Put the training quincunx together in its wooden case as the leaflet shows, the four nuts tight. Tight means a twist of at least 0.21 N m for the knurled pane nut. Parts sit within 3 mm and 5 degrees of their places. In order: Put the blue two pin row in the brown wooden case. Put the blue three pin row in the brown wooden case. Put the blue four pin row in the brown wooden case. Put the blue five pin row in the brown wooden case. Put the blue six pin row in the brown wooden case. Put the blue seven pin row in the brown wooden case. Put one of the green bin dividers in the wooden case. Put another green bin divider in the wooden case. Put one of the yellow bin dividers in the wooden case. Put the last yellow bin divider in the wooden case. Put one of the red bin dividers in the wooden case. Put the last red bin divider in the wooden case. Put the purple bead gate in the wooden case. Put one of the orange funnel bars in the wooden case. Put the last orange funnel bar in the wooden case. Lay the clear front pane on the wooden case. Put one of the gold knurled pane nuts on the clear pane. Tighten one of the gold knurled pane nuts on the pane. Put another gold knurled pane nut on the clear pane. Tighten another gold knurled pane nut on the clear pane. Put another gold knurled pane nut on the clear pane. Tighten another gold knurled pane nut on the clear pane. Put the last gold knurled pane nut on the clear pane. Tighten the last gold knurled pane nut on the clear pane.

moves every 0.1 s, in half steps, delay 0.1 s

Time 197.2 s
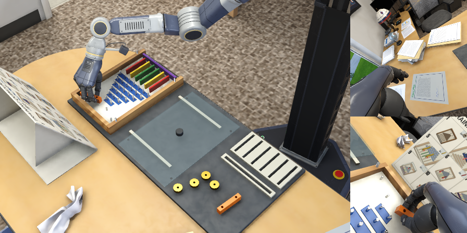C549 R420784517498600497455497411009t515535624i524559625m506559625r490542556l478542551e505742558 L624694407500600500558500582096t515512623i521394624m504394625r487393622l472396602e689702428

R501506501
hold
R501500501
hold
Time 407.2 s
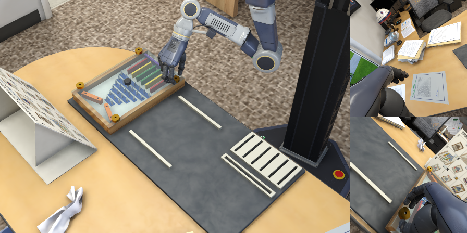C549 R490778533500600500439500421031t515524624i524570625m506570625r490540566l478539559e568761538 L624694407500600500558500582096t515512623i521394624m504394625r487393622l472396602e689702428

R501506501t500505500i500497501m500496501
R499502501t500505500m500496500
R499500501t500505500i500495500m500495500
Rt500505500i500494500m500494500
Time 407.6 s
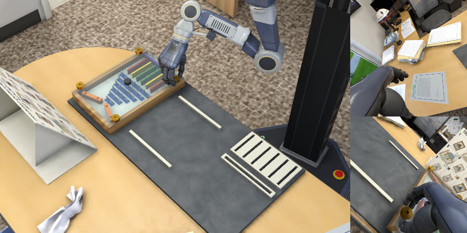C549 R490780533500600500439500421028t515526624i524569626m506568626r490540566l478539559e569761537 L624694407500600500558500582096t515512623i521394624m504394625r487393622l472396602e689702428

Ri500494500
Rt500499500i500494500m500498500
Rt500504499i499497499m500498499r500500499
Rt501512497i499495498m500495498r500500497l501500498
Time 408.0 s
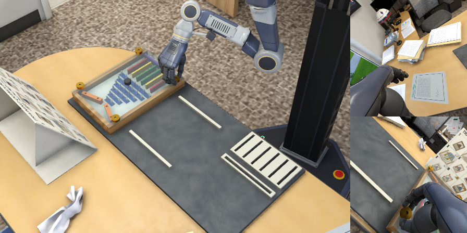C549 R490780532500600500439500421022t515527625i524564626m506564626r490540566l478539559e569761537 L624694407500600500558500582096t515512623i521394624m504394625r487393622l472396602e689702428

Rt502517495i499494497m500493497
Rt501513496i499495498m500495497r500500497l501500497
Ri499493498m500494497r500500497
Rt501512497r500500497l501500498
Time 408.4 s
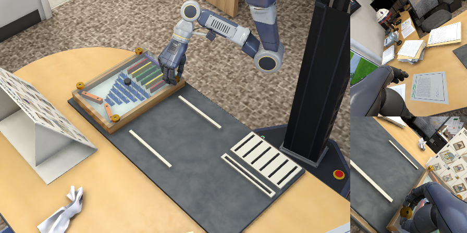C549 R490780533500600500439500421020t515529624i524564625m506564625r490540562l479539556e569761537 L624694407500600500558500582096t515512623i521394624m504394625r487393622l472396602e689702428

Rt501513497r500500497l500500498
hold
Rm499493498r500501497l500500498
Rt502516495i498491497m499492497l500501498
R501498501500508500500t503525491i498487496m499488495r500501498
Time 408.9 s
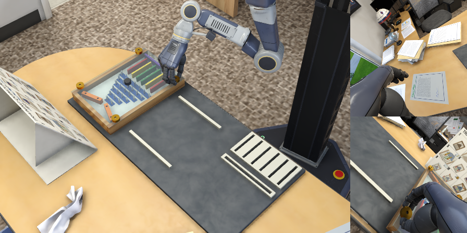C549 R490780533500600500439500421020t515529624i524564625m506564625r490540559l479540554e569761537 L624694407500600500558500582096t515512623i521394624m504394625r487393622l472396602e689702428

R501498501500518500500t503528490i498486496m500487495r500501498l500501498
R501498501500524500500
R501498501500530500500t505530488i497484495m500485494r500501499l500501499
R500498500500536500500t507533485i496483493m499483492r499501499l500501499
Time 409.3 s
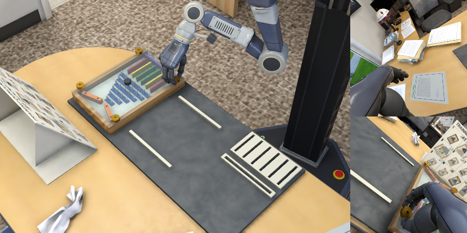C549 R490780533500600500428500430018t512530624i525563626m507564625r490541557l478541552e572760535 L624694407500600500558500582096t515512623i521394624m504394625r487393622l472396602e689702428

R500498500500540500500t509535484i496482493m499482491
R500498500500540500500t511535484i496483493r500501499
R500498500501536501500t513535484m498481491
R501498501501532501500t515535484r500501500
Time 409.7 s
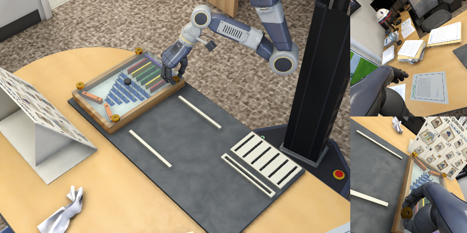C549 R490780532500600500411500454017t507531623i524561625m508564625r490542556l478542551e579757530 L624694407500600500558500582096t515512623i521394624m504394625r487393622l472396602e689702428

R500498503500528500500
R500498503500522500500t519535484i497485494
R500496503500516500500t521535484
hold
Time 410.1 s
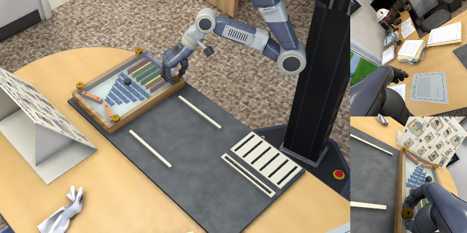C549 R490780532500600500405500469016t504531623i524560625m507564625r490543556l478542551e584755528 L624694407500600500558500582096t515512623i521394624m504394625r487393622l472396602e689702428

R500498503500504500500t523536483m498480490
hold
Rt525536482
Rt516528490i498488496m501485494
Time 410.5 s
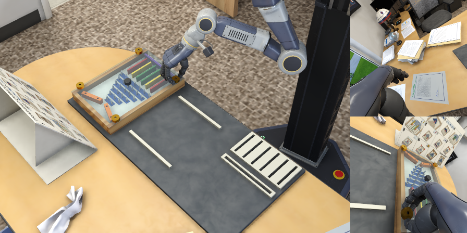C549 R490780532500600500404500472015t507531623i524561625m503562625r490543556l478542551e585754527 L624694407500600500558500582096t515512623i521394624m504394625r487393622l472396602e689702428

R501498499499504499500t505509498i499494498m501497499
R500498497500506500500t497499500i499499499m501504501
R501498499500508500500t498497500i499500500m501505501
Rt499497500i499502500m501506501
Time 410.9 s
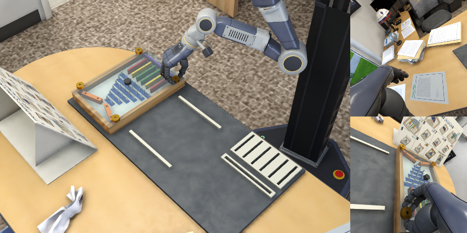C549 R490780532500600500403500475018t505529623i525562625m504563625r490543556l478542551e585754527 L624694407500600500558500582096t515512623i521394624m504394625r487393622l472396602e689702428

Rt501496500i499503500m500505500
R501500501500502500500t506492501i500509500m501508500r500498503l501498504
Rt508494501i500508500m501504500r500498506l500499503
Rt507497501i500505500m502501500r500499504l501498506
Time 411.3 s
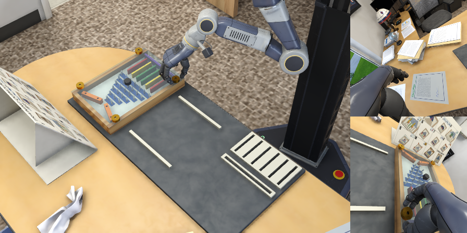C549 R490780532500600500403500477032t508523624i524569625m505572626r490542558l478540553e586754527 L625694407500600500558500582096t515512623i521394624m504394625r487393622l472396602e689702428

Rt505500500r500500502l500499503
R500490503r500500502l500500503
R500476503l500500502
R500458500t501500500r500500502
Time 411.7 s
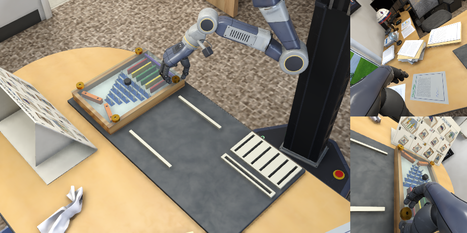C549 R490778532500600500403500477034t514522624i524571625m506571626r490541562l478540557e586754527 L624694407500600500558500582096t515512623i521394624m504394625r487393622l472396602e689703428

R502444493t501495500i500504500m500505500r500500502l501500502
R510440476499494499500t501487500i500513500m500513500r500500502
R519442459499490499500t500480500i500520500m500520500r500500502
R525444443501486499500t500475500i500525500m500524500
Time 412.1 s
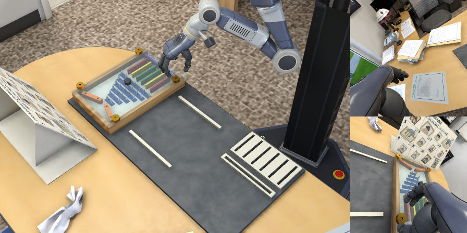C549 R492766528500600500403500475051t515514624i524580625m506580626r490541564l479539559e580757532 L624694407500600500558500582096t515512623i521394624m504394625r487393622l472396602e689703428

R531448431500484500500t500478499i500522499m500522500r500499501
R528458440499488499500t500486498m500514499r500499501
R522468454499490499500
R515478466499492499500
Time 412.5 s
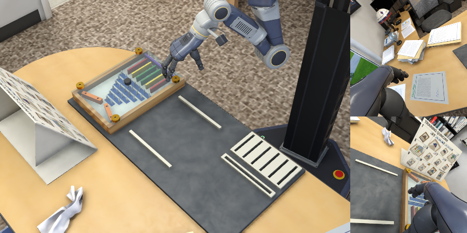C549 R498755514500600500406500465096t515489623i524606624m506605625r490540566l479540559e571761542 L625694407500600500558500582096t515512623i521394624m504394625r487393622l472396602e689702428

R509484478499494499500m500501500
R506490489
R503496497
R500498500
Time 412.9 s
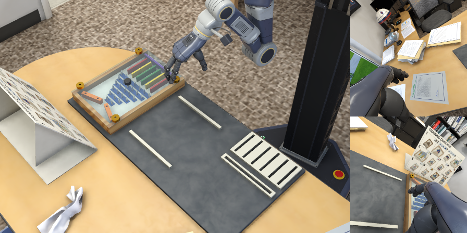C549 R500752509500600500408500462096t515488623i524606624m506607625r490540566l479540559e562762547 L624694407500600500558500582096t515512623i521394624m504394625r487393622l472396602e689702428

hold
hold
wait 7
R501500501
hold
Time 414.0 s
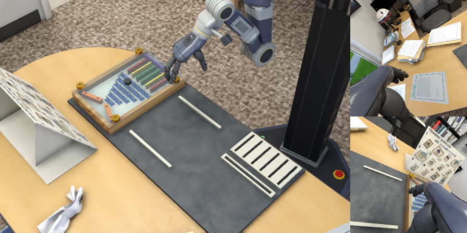C549 R500752509500600500408500462096t515488623i524606624m506607625r490540566l479540559e561762547 L624694407500600500558500582096t515512623i521394624m504394625r487393622l472396602e689702428

hold
hold
hold
hold
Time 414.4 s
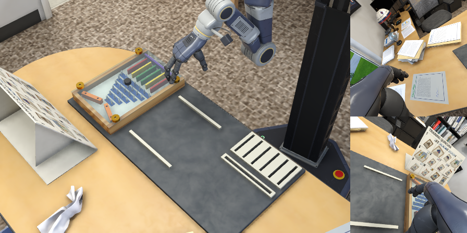C549 R500752509500600500408500462096t515488623i524606624m506607625r490540566l479540559e561762547 L624694407500600500558500582096t515512623i521394624m504394625r487393622l472396602e689702428

done
